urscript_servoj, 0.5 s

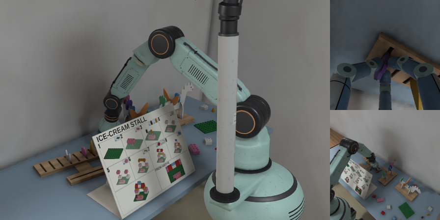R joints -12 47 93 -23 20 -47, 573 99 43, 25 -6 -97, 19 98 -1, 11, tips 0 -12 147, 12 7 147, -12 8 147. Torso joints 284. Base. Camera -544 1040 900, 59 -69 -42, -74 -67 6
servoj([-0.2082, 0.8267, 1.6221, -0.3943, 0.3549, -0.8214])
rq_move(235)
set_thumb([0.000, -0.012, 0.147])
set_index([0.012, 0.007, 0.147])
set_middle([-0.012, 0.008, 0.147])
set_torso([0.284])
set_base([0.000, 0.000, 0.0000])

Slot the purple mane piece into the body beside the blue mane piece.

servoj([-0.2087, 0.8134, 1.6276, -0.3877, 0.3616, -0.8283])
rq_move(210)
set_thumb([0.000, 0.016, 0.127])
set_index([-0.022, -0.013, 0.118])
set_middle([0.020, -0.012, 0.118])
